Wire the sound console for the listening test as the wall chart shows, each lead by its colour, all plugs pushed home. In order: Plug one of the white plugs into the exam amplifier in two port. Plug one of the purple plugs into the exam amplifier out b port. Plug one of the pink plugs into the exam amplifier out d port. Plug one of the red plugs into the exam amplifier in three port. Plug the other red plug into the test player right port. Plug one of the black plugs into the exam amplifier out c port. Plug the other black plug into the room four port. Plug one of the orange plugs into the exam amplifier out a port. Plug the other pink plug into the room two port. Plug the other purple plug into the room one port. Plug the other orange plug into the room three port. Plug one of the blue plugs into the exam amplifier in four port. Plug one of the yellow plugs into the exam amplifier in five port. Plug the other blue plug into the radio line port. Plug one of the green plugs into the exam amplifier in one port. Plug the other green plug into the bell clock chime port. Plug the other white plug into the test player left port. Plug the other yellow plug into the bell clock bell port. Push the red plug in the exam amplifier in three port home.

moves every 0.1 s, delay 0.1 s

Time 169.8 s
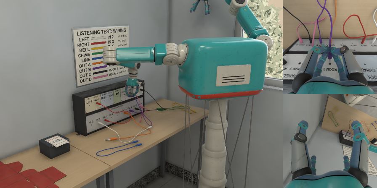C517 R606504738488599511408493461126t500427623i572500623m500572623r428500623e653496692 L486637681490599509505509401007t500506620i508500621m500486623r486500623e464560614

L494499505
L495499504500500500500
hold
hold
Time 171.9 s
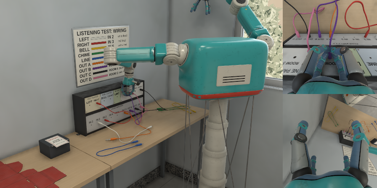C517 R607504738488599512408493461126t500427623i572500623m500572623r428500623e654496692 L480637687490599509504509401007t500506620i508500621m500486623r486500623e464561618

Lt500512503i510500502m500497500r496500500
L501499499t500512503i511500502m500496500
Li507500502
Lt500501501i502500501m500499500r498500500
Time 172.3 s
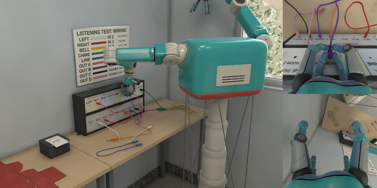C517 R606504738488599511408493461126t500427623i572500623m500572623r428500623e654496692 L480637686490599509504509401020t500517623i515500622m500483623r483500623e464561617

Lt500499500r499500500
L500497499t500503500i504500500m500494501r493500500
L502494497r492500500
L506490492t500504500m500495500r492500500
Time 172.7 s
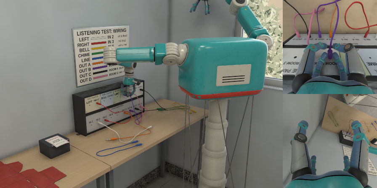C517 R606504739488599511408493461126t500427623i572500623m500572623r428500623e654496692 L480636686490599509504509401026t500520623i519500623m500480623r480500623e464561617

L512487485500499500500m500498500r496500500
L518490473500496500500r501500500
L522499460500494500500
L520508451500491500500r503500500
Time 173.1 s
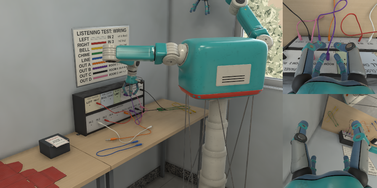C517 R606504739488599511408493461126t500427623i572500623m500572623r428500623e654496692 L486633678489599509508510401032t500522623i522500623m500477623r475500623e464557613

L513515447500488500500
L500521449500485500500
L486526452500482500500
L477528454500480501500
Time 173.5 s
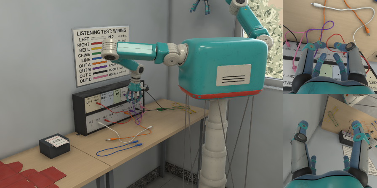C517 R606504738488599511408493461126t500427623i572500623m500572623r428500623e654496692 L489640656487599507527510404032t500523623i522500623m500477623r477500623e464550601

L474528455501479501500
L473528455501479501500
L473528455500479501500
L471528456500479501500
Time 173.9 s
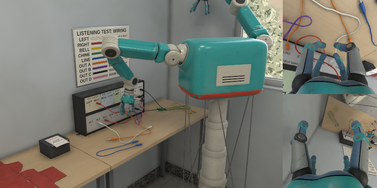C517 R606504738488599511408493461126t500427623i572500623m500572623r428500623e654496692 L480652639484599504552512415032t500523623i522500623m500477623r478500623e466546594

L469528458500479502500
L473529465500482502500
L481530475500487501500
L489525486500493500500
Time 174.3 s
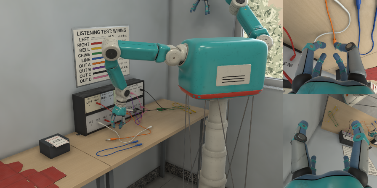C517 R606504738488599511408493461126t500427623i572500623m500572623r428500623e654496692 L466666620481598498576513437032t500523623i522500623m500477623r478500623e466548591

L496516494500497500500
L500508499
L501502500
hold
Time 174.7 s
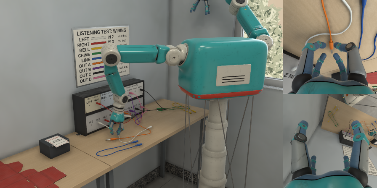C517 R606504738488599511408493461126t500427623i572500623m500572623r428500623e654496692 L464673617482598498579513440032t500523623i522500623m500477623r478500623e465555590

hold
L499503499499498500500
L499507498499497500500
L499514498500496500500e499514504
L498518498500495501500
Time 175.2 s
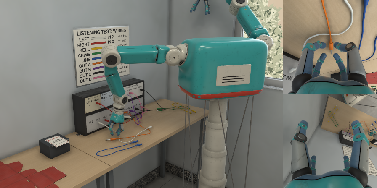C517 R606504738488599511408493461126t500427623i572500623m500572623r428500623e654496692 L464675617482598496580513442032t500523623i522500623m500477623r478500623e465557590

L499517500
L502512499
L504506500
L505503501
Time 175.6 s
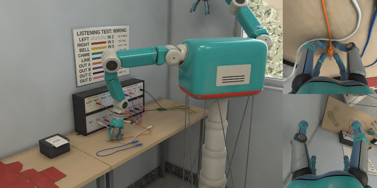C517 R606504738488599511408493461126t500427623i572500623m500572623r428500623e653496692 L464682617481598495583513446032t500522623i522500623m500477623r478500623e465564591

hold
L502503500t500503501i502500501
Lt500504502i503500501
Lt500505502i504500502
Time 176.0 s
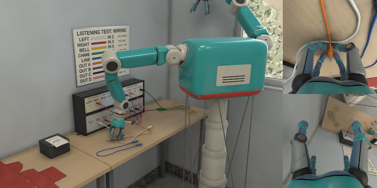C517 R606504738488599511408493461126t500427623i572500623m500572623r428500623e653496692 L465682617481598495583514446029t500520622i520500622m500477623r478500623e465564591

hold
Lt500506503i505500502
Lt500501502i499500502m500505500r504500500
L501502500t500499502i498500501r505500500
L500501500t500498501i497500501m500506500
L499501499t500497501i496500501m500506500r505500500
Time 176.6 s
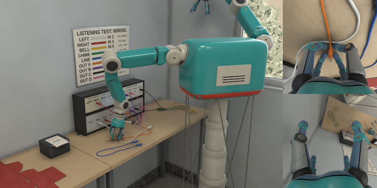C517 R607504738488599511408493461126t500427623i572500623m500572623r428500623e653496692 L465682617481598495583513446024t500518623i519500623m500481624r481500623e465564591

Lt500496500i495500500m500506499r505500500
Lt500496500i495500500m500506499r505500500
Lt500496501i495500500m500501500r499500500
Lt500496500i495500500r499500499
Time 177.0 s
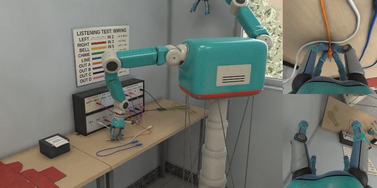C517 R606504738488599511408493461126t500427623i572500623m500572623r428500623e653496692 L465682617481598496583513446016t500514623i513500623m500485624r484500624e465564591

Lt500496500i495500500m500500499
Lt500495497i492500496m500511495r510500496
Lt500485490i477500484m500526484r526500485
Lt500476481i466500470m500537471r537500472
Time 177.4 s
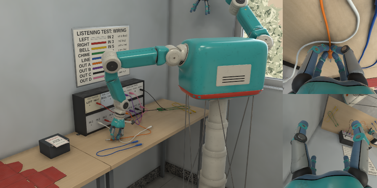C517 R606504738488599511408493461126t500427623i572500623m500572623r428500623e653496692 L465682617481598496583514446012t500511623i511500623m500486623r484500623e465564591

Lt500474480i465500467m500538467r539500468
hold
Lt500478483i469500471
L500498500
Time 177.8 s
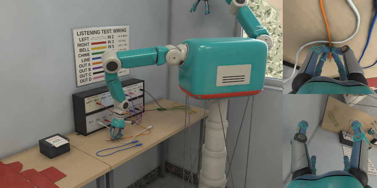C517 R606504738488599511408493461126t500427623i572500623m500572623r428500623e653496692 L465682617481598496583514446007t500507620i507500620m500487623r485500623e465564591

L500493500
L500483500
L501474499
L501475499
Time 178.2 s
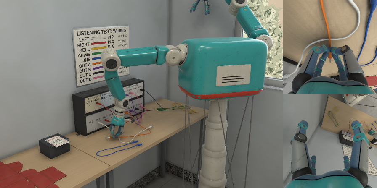C517 R606504738488599511408493461126t500427623i572500623m500572623r428500623e653496692 L465678617481598495583514446007t500507620i507500621m500487623r485500623e465561591

L500481500
L500489500
hold
hold
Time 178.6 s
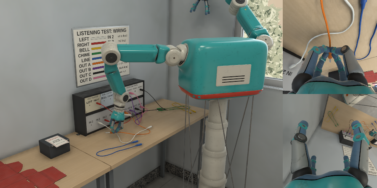C517 R606504738488599511408493461126t500427623i572500623m500572623r428500623e653496692 L465671617481598495583514446007t500507620i507500621m500487623r485500623e465553591

hold
hold
hold
L500500500
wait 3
L499490501500501500500
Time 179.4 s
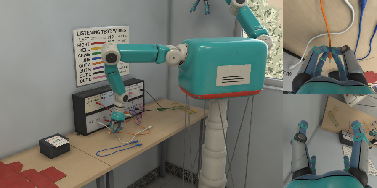C517 R606504738488599511408493461126t500427623i572500623m500572623r428500623e653496692 L465671617481598495583514446007t500507620i507500621m500487623r485500623e465554591

L498480503500503500500
L496464506500506500500
L494450509500508500500
L493442511501509500500
